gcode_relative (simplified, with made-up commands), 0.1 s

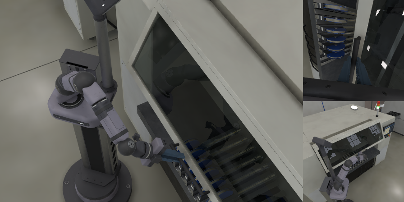R 243 592 1197, -38 72 -58, -42 43 80, 16. Camera 1128 738 2848, -56 -17 -81, -30 95 0

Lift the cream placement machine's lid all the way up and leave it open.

G91 G1 X4.0 Y-4.5 Z23.4 A1.6 B1.8 C-0.3 S0.2
